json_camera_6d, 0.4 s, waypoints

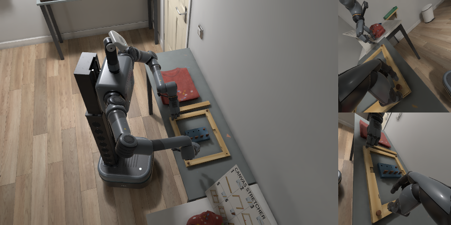R 135 253 1661, -1 60 80, 50 -69 52, 13, tips 16 26 124, 25 66 125, 6 44 75, -13 40 66. L 27 29 1902, 1 57 82, -25 -79 55, 18, tips 17 -21 124, 25 -66 125, 6 -44 72, -13 -40 63. Base. Camera 1575, 2 -61 -79
{"right": {"position": [0.135, 0.253, 1.661], "rotation": [-0.866, -0.408, 0.291, 0.501, -0.692, 0.520], "gripper": 0.013, "thumb": [0.016, 0.026, 0.124], "index": [0.025, 0.066, 0.125], "middle": [0.006, 0.044, 0.075], "ring": [-0.013, 0.040, 0.066]}, "left": {"position": [0.027, 0.029, 1.902], "rotation": [-0.968, 0.213, -0.135, -0.251, -0.794, 0.553], "gripper": 0.018, "thumb": [0.017, -0.021, 0.124], "index": [0.025, -0.066, 0.125], "middle": [0.006, -0.044, 0.072], "ring": [-0.013, -0.040, 0.063]}, "base": [0.000, 0.000, 0.000]}

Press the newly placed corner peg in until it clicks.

{"right": {"position": [0.135, 0.253, 1.661], "rotation": [-0.866, -0.408, 0.290, 0.501, -0.692, 0.520], "gripper": 0.012, "thumb": [0.016, 0.026, 0.124], "index": [0.025, 0.066, 0.125], "middle": [0.006, 0.044, 0.075], "ring": [-0.013, 0.040, 0.066]}, "left": {"position": [0.027, 0.029, 1.901], "rotation": [-0.968, 0.213, -0.135, -0.251, -0.794, 0.553], "gripper": 0.015, "thumb": [0.017, -0.024, 0.124], "index": [0.025, -0.068, 0.125], "middle": [0.006, -0.044, 0.075], "ring": [-0.013, -0.040, 0.067]}, "base": [0.000, 0.000, 0.000]}
